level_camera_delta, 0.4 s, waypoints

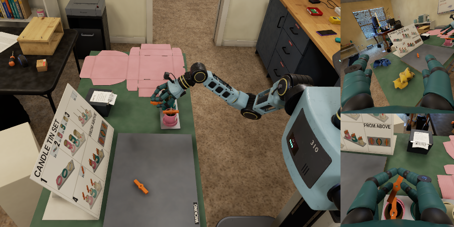R -24 777 874, -77 62 -11, -15 -1 99, 0, tips 19 -6 131, 19 7 131, -19 14 132, -19 -17 131. L 171 634 175, -83 16 53, 55 24 80, 112, tips 19 66 131, 19 -66 131, -19 -66 131, -19 66 131. Base. Camera 920, 3 70 71, 100 -5 0

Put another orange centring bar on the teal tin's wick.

R550488585499453501501t500502499i500497499m500495499r500504499 L500500501 B500500500
